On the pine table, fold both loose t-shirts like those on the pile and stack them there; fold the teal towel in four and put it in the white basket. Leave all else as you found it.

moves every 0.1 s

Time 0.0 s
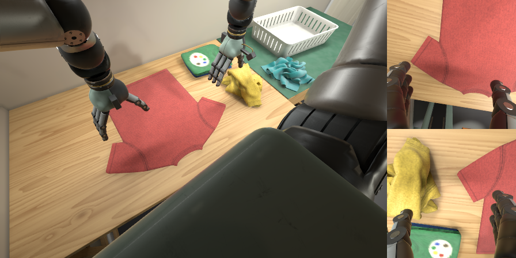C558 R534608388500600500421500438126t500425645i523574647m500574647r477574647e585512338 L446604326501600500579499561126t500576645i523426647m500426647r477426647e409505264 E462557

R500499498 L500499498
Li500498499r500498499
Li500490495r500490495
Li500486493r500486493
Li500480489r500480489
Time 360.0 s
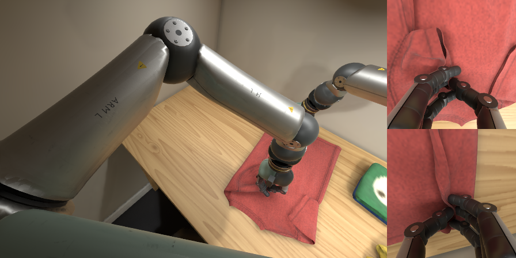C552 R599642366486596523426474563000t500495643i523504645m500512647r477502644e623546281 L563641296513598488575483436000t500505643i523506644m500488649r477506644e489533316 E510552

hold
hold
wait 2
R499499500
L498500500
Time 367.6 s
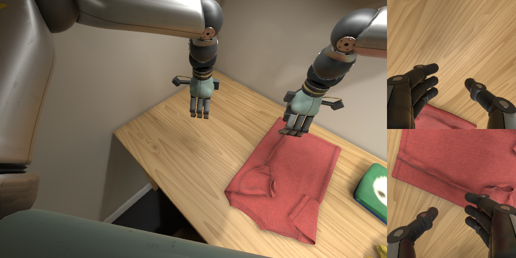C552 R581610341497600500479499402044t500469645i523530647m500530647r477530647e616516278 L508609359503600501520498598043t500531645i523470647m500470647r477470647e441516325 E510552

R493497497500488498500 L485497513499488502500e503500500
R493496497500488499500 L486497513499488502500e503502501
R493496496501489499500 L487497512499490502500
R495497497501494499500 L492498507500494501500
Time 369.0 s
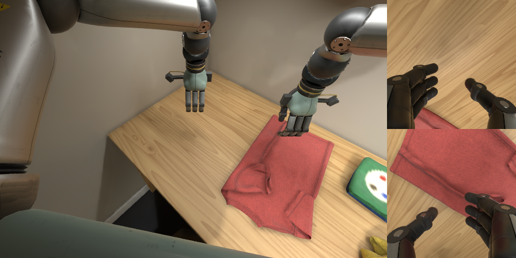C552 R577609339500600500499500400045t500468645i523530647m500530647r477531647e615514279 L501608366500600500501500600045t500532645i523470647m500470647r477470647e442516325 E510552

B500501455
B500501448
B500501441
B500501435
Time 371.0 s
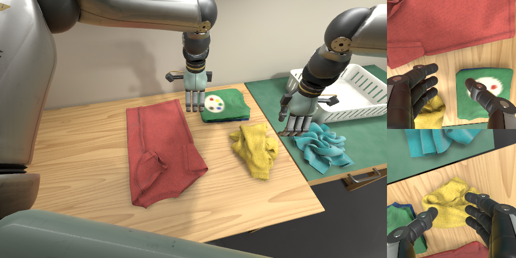C552 R577609340500600500499500400045t500468645i523530647m500530647r477531647e614514279 L501608366500600500501500600045t500532645i523470647m500470647r477470647e441516326 E510552

B500500487
hold
hold
hold
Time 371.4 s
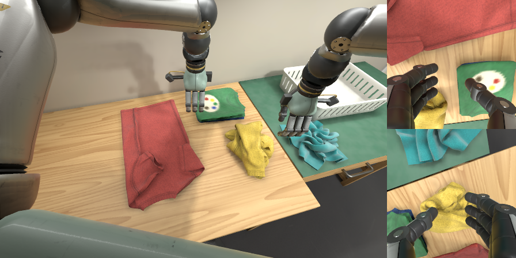C552 R577609339500600500499500400045t500468645i523530647m500530647r477531647e614514279 L501608366500600500501500600045t500532645i523470647m500470647r477470647e442516325 E510552

hold
hold
R493500498500495500500 L497500503500495500500
R486500496500490500500 L494501506501490500500
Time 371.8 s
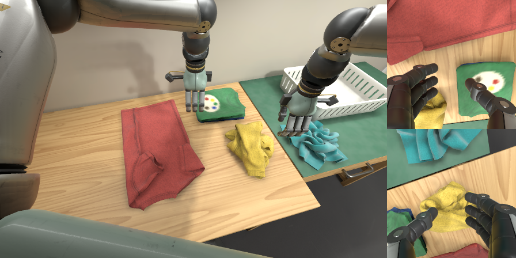C552 R576609339500600500502500400045t500468645i523530647m500530647r477531647e614514279 L501608367500600500498500600045t500532645i523470647m500470647r477470647e441516326 E510552

R483500496500488500500 L493502507501488500500
R483500496500488500500 L493502508501488499500
R483501496500488500500 L493502508501488499500e501502501
R483501496500487500500 L493502508501487500500e504498499
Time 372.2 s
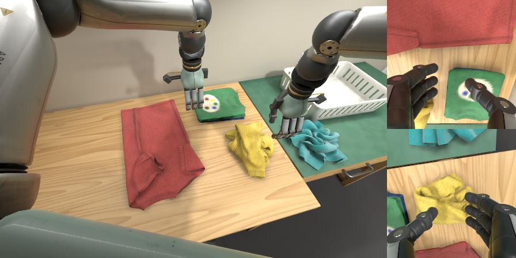C552 R570609338500600500517500402045t500468645i523530647m500530647r477531647e612513281 L499609371500600502482499598045t500532645i523470647m500470647r477470647e441518326 E510552

R483500496500487500500 L493501509501487500500e504500500
R482500496500487500500 L493501510501487499500
R481500496500486500500 L492502510501486499500
R480500496500485500500 L491502510501485500500
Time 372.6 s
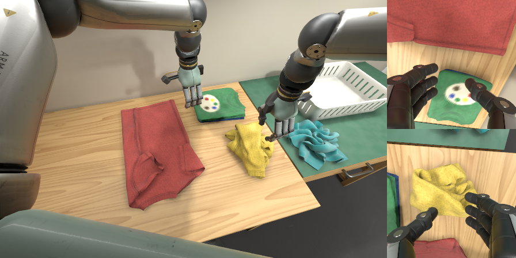C552 R561610337500600500540500408045t500468645i523530647m500530647r477531647e608512284 L495611376501600503460498592045t500532645i523470647m500470647r477470647e440518326 E510552

R480500496500485500500 L491502510501485500500
R479501495500485500500 L492502510501485500500
R479501495500484500500 L492502511501484500500
R478501495500483500500 L492502511501483499500
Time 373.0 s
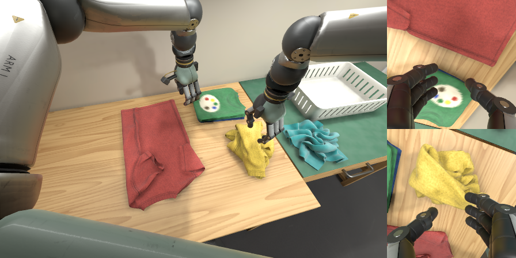C552 R553610335500600500560500420045t500468645i523530647m500530647r477531647e603511287 L492612381500600504439497580045t500532645i523470647m500470647r477470647e441521327 E510552

R478501495500483501500e485496508 L492502511501483499500
R477501495500483501500 L491502512501483500500
R477501495500483500500 L491503511501483500500
R477502494500483500500 L492504511502483500500
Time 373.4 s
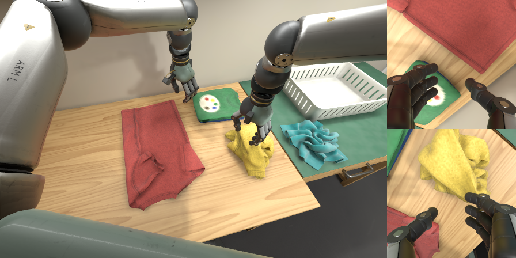C552 R543611334500600500579500439045t500468645i523530647m500530647r477531647e596509291 L488614387499600504421497561045t500532645i523470647m500470647r477470647e441525328 E510552

R477502494500483500500 L492504511502483500500
R477502494500482500500 L492504510501482500500
R478502495500482500500 L493504510501482499500
R478503495500483500500 L493505509501483499500e509505501
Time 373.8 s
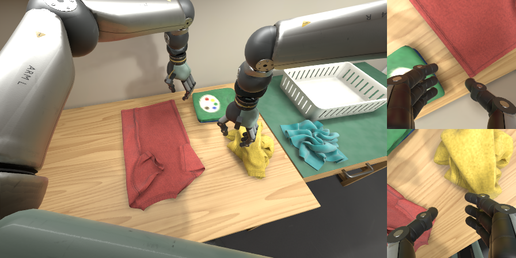C552 R533613332500600500593500462045t500468645i523530647m500530647r477531647e589509294 L485616392499600506407497537045t500532645i523470647m500470647r477470647e443529329 E510552

R477503494500483501500 L493506508501484500500e510503500
R477504493500483501500 L495505508502484500500
R477507493500484500500 L495508507501483499500
R475511494500484500500 L494510507501484499500
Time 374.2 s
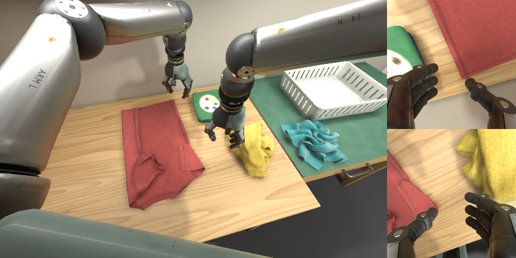C552 R524614330500600500599500484045t500468645i523530647m500530647r477531647e581509297 L483618396498600507401497516045t500532645i523470647m500470647r477470647e446531330 E510552

R474515494500485500500 L494512508501485499500
R476517494500486500500 L495513507501486499500
R479519493500486500500e478509509 L496515505501486499500
R481520494501486501500e479508507 L496516504501486499500
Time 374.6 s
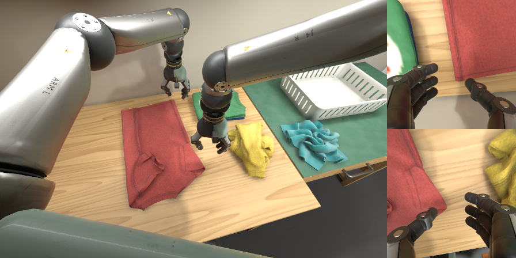C553 R512623327501600499600499510045t500468645i523530647m500530647r477531647e571512301 L481625400498600507400499490045t500532645i523470647m500470647r477470647e448537331 E510552

R485521495501487501500e483511507 L497517502500487499500
R489522496500488500500 L498517502500488499500
R494522497500490500500 L499519500501490500500
R498522498500493500500 L500520499501493500500
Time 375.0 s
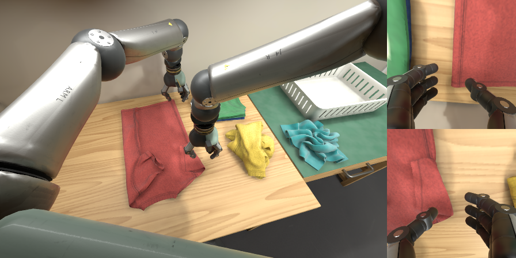C553 R507633326500600500596500528045t500468645i523530647m500530647r477531647e564517304 L480633402498600506404500472045t500532645i523470647m500470647r477470647e451544331 E510552

R499524498500496501500 L500523498500496500500
R500524499 L500524497
R501515499 L500515498
L500504498501500500500
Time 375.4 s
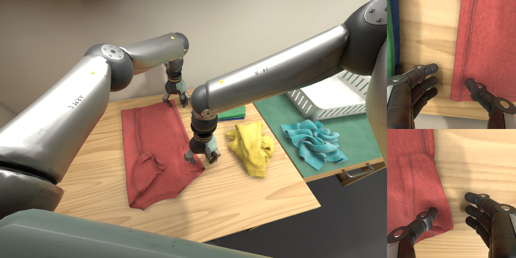C553 R506642325500600499595500531045t500468645i523530647m500530647r477531647e562523306 L479643402498600506405500469045t500532645i523470647m500470647r477470647e453550331 E510552

hold
hold
hold
hold
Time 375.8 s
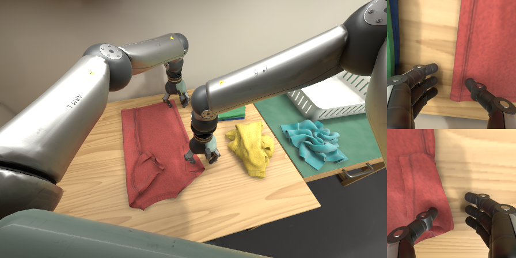C552 R506642326500600500595500531045t500468645i523530647m500530647r477531647e563523307 L480643402498600507405500469045t500532645i523470647m500470647r477470647e452550331 E510552

R502500499 L501499497
R503500499 L501499496
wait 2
R500499499
hold
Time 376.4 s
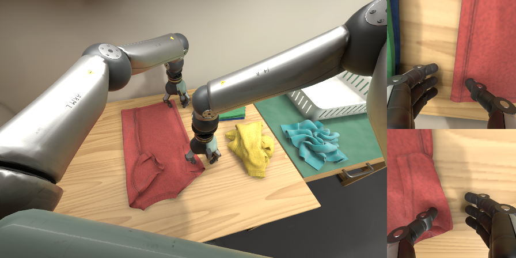C553 R507642326500600500595500531045t500468645i523530647m500530647r477531647e563523307 L480643402498600507405500469045t500532645i523470647m500470647r477470647e452550331 E510552

R499500499500500501500
R496502498499500503500 L499500497
R495503497499500504500 L499502497
R497502498 L500503498
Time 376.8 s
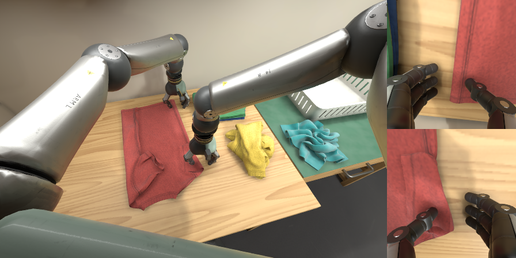C552 R505643325496600499595504531045t500468645i523530647m500530647r477531647e564525307 L480643401498600507405500469045t500532645i523470647m500470647r477470647e451550331 E510552

R499502499 L500502498
L499502498
Rt500501500i500499500 Lt500498499i500500501m500501500r500501500
R498502499t500504499i500497500m500498500r500498500 L498503498t500494499i500502500m500502500r500503500
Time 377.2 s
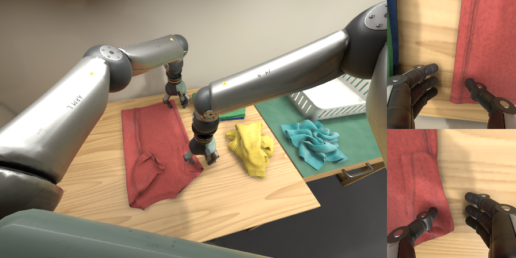C552 R505643325496600499595504531045t500469645i523530647m500531647r477531647e564525307 L480644402498600507405500469044t500531645i523470646m500470647r477470647e452551332 E510552

R497502498t500508498i500496499m500496499r500496499 L497503497t500491498i500504500m500504499r500504499
R497502498t500511497i500493499m500493499r500494499 L496502497t500488497i500506499m500506499r500506499
R497502498t500509498i500495499 L495502497t500492498
R497501498t500509498i500494499m500493499r500495499 L496502497t500492498i500508499m500505499r500505499
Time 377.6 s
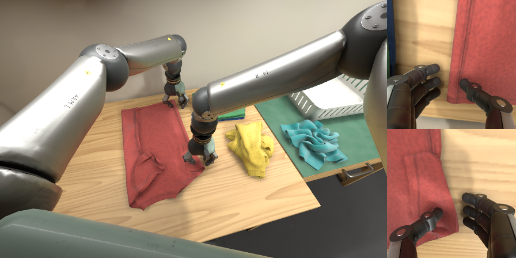C552 R504643325496600499595504531031t500478643i523525646m500526646r477526646e564525307 L478644401499600507405501469029t500521643i523473645m500475646r477475646e450550332 E510552

R497501498t500505500r500497500 L496501496t500496500i500506500m500504500
R497500498t500506499i500495500m500495500r500495500 L496501496t500494499i500507500m500504500r500504500
R497500498t500503500r500497500 L496501497t500497500
R497500498t500505499i500496500m500495500r500495500 L496501497t500495499i500506500m500504500r500504500
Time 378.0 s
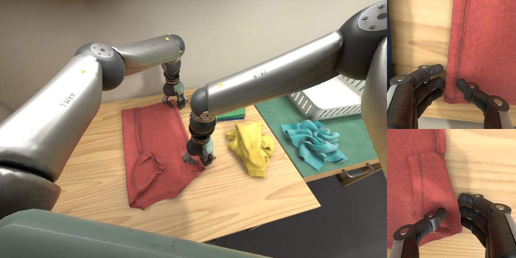C552 R503643325496600499595504531020t500483642i523520646m500521646r477521645e563526307 L477644401498600507405501469020t500516642i523479645m500479646r477479646e448550332 E510552

R498500498t500505499i500495499m500495499r500495499 L496501497t500498500
R498501498t500505499 L497501497t500495499i500505500m500504499r500504499
R497501498t500505499i500496499m500496499r500496499 L497501497t500498500m500503500r500503500
R497501498i500497500m500497500r500497500 L497501497t500496499i500504500m500503499r500504499
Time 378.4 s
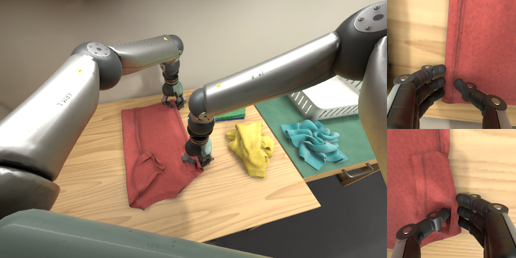C552 R501644324496600499595505531010t500488641i523516645m500516645r477517645e562526308 L476644401498600507405500469012t500513642i523483645m500483645r477483645e446549332 E510552

R498501498t500503500i500497500m500497500r500497500 L496501497t500498500m500502500r500502500
R498502498t500502500i500497500m500497500 L496501497t500496499i500504500m500503500r500503500
R498502498t500502500m500497500r500498500 L497502497m500503500r500503500
R497502498t500502500i500498500m500497500r500498500 L497502497t500496499i500503500m500503500r500503500
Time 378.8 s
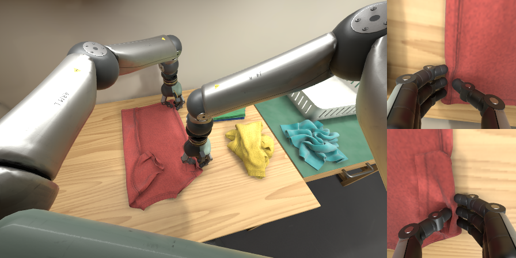C552 R501644324496600499595504531005t500491641i523513645m500514645r477514645e561526308 L475644400498600507405501468006t500510641i523485645m500486645r477486645e445549332 E510552

Rt500502500i500498500m500497500r500497500 L497502497i500503500m500503499r500503499
Ri500498500 Lt500497500r500502500
Rt500502500i500498500m500497500 L498502498i500503500m500503500r500502500
Ri500498500r500498500 L498503498t500498500i500503500r500502500
Rt500502500m500496500 Lt500498500r500502500
Rt500502500i500498500r500498500 Lt500497500i500503501m500503500r500502500
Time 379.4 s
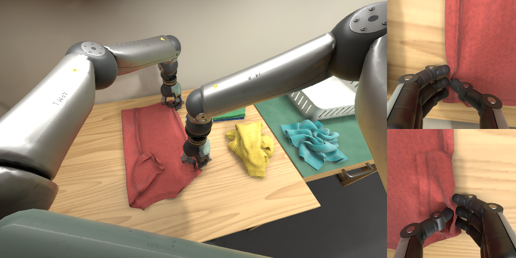C552 R500644324496600499595504531003t500493641i523510645m500513645r477511645e560526308 L475644400498600507405501468000t500507641i523488644m500489645r477489645e444549332 E510552

Lt500497499i500503500
Rt500503500i500498500m500496500 Lt500497499i500503500m500503499r500502499
Rm500495500r500498500 Lt500497499i500504500m500504499r500502500
R499502498i500498500m500495499 Lr500502500
Rt500504499m500494499r500498500 Lt500497499
Ri500498500 Lt500496499r500502500
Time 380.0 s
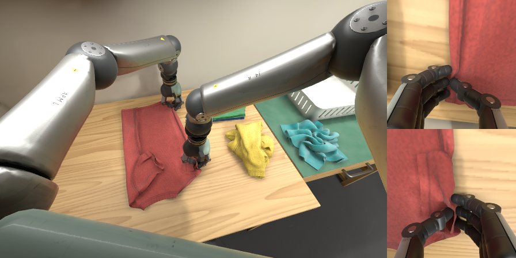C552 R500644324496600499595504531002t500494642i523509645m500513646r477509645e560526308 L475644400498600507405501468000t500506641i523492644m500489645r477492645e444549332 E510552

Rr500498500 Lm500504499
Rm500493499
Rt500504498i500498499 Lt500496499i500502501m500505499r500502500
hold
Rr500498499 Li500503500
Rm500493498 Lt500496498m500506498r500502499
Lt500495498
Rr500499500 Li500502500
R500500498 L498500499
R499493498 L497494499500501500500i500502500
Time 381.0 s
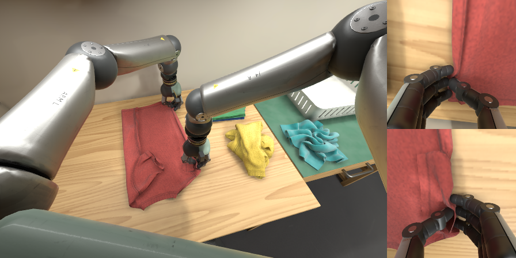C552 R500644324496600499595504531001t500494642i523507644m500513646r477507645e560526308 L474644400498600507405500468000t500504642i523494644m500490646r477495644e444549332 E510552

R498486498 L497488498501501499500
R497483497i500499500 L496485497501500498500m500506498r500501500
R495484496500500499500t500505498 L494485496501500497500
R492485496m500493498 L492486495501500497500i500501500m500506498r500501500
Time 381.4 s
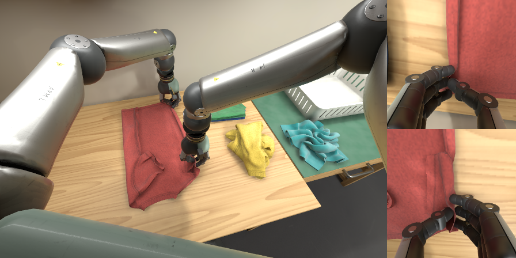C552 R499637323496600499595504531001t500494642i523506644m500512646r477507645e560522306 L473639399501600508405503469000t500503641i523496644m500490646r477496644e437545332 E510552

R489486496500500499500i500499500 L489487495501500497500m500507498
R489489496 L489490495501500497500t500496499i500501500
R494494497 L494494496
Rr500499500 Lt500496498i500501500r500501500
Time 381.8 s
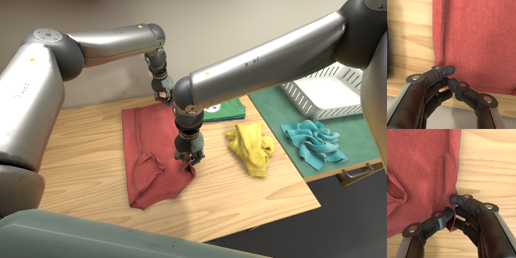C552 R495633322497600499595503531001t500494642i523505644m500512647r477507645e558520306 L469635398505599509405508469000t500503642i523497644m500490647r477496644e428543331 E510552

Lt500495498m500508497
Rm500492498 Lt500498500i500499501m500507498r500500501
Lt500503502i500497502m500504499r500497502
Ri500499500 Lt500504502
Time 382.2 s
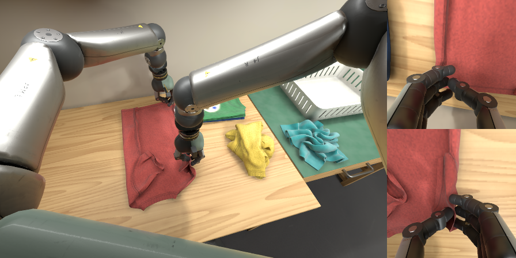C553 R495633321497600498595503531000t500494642i523505644m500512647r477506645e557520305 L469635398505599509405507469000t500503642i523497645m500490647r477497645e428543330 E510552

Rt500506498 L503499499499500503500t500504501i500497501m500502499r500496501
R501499499 L507499500496500507500t500505501i500497500
Rm500492497 L511498500496499507500t500506501i500495500m500500499r500496500
Ri500499500r500499500 L512498500498499504500t500506501m500499500r500496501
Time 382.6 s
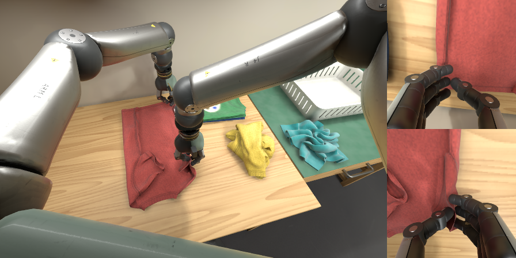C553 R495633321497600498595503531000t500494642i523505644m500512647r477506645e557520305 L471635399498600505405500469000t500508644i523493646m500491647r477492646e440543332 E510552

L508499499t500505501i500496501m500497500r500496501
Rm500491497 L507500499t500504500
Rt500506497r500498499 L509503499t500504500i500496500m500496500r500496500
Ri500499500 L513507500t500506500i500494500m500494500r500494500
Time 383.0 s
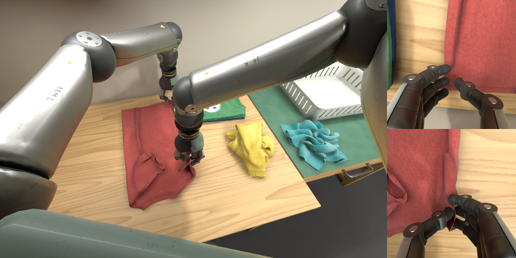C552 R495633321497600498595503531000t500494642i523504644m500512647r477506645e557520306 L474635399497600504405498468007t500513645i523489647m500489647r477489647e446544332 E510552

L512510500t500509500i500491500m500491500r500491500
L507511500t500511500i500489500m500489500r500489500
L502512498t500512500i500488500m500488500r500488500
L500510498t500513500i500488500m500488500r500488500
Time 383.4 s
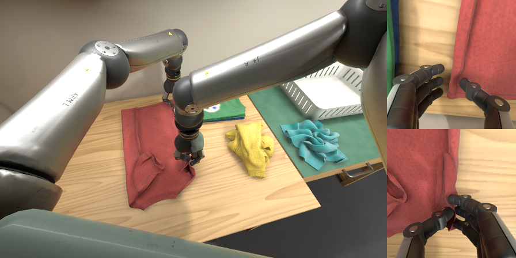C553 R494633321497600498595503531000t500494642i523503645m500512647r477505644e557520305 L478641400497600504405498468029t500524645i523478647m500477647r477478647e451549331 E510552

L499506498t500510500i500490500m500491500r500490500
Li500494500r500494500
L500500498
hold
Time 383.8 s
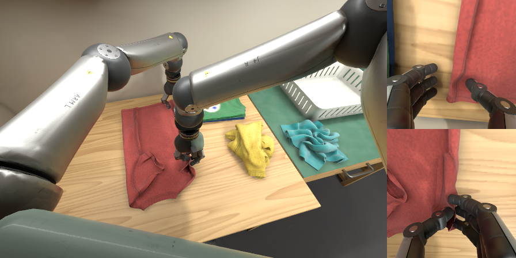C553 R494633321497600498595503531000t500494642i523503645m500512647r477505644e557520305 L478642400497600504405498468047t500533645i523468647m500469647r477468647e452550331 E510552

hold
L500500497
L500502496500501500500
L500503497
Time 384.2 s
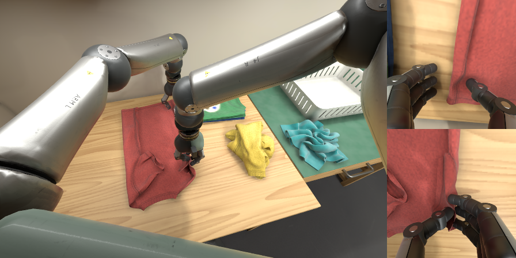C553 R494633321497600498595503531000t500494642i523503645m500512647r477505644e557520305 L478643400497600504405498469047t500533645i523468647m500468647r477468647e451550331 E510552

L500502498
L499503498
Lm500501500r500501500
L498502497t500499500i500500501
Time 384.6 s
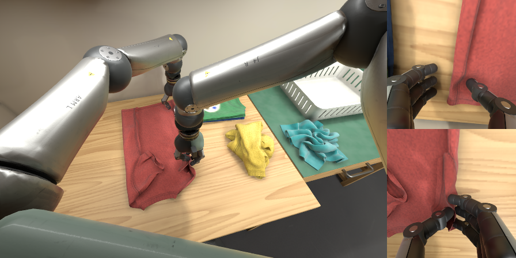C552 R494633322497600499595503531000t500494642i523503645m500512647r477505644e557520306 L478644400498600504405499469047t500533645i523469646m500469647r477468647e452551332 E510552

L497502497t500495499i500502500m500503499r500503499
L497503497t500491498i500504500m500504499r500504499
L496503496t500488497i500507499m500506499r500506499
L495502496t500491499i500507500
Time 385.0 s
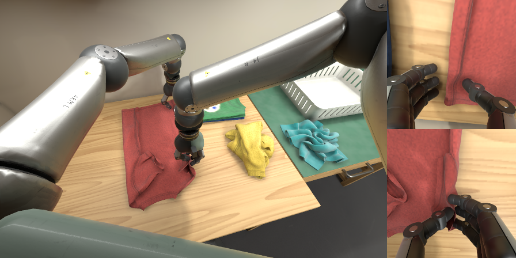C552 R494633322497600499595503531000t500494642i523503645m500512647r477505644e557520306 L477644400498600504405499469034t500525643i523470645m500473646r477473646e450551332 E510552

L496502496t500492499i500508500m500505500r500505500
L496502497i500507500m500504500r500504500
L496502497t500494499i500508500m500505500r500505500
L496502496t500496500
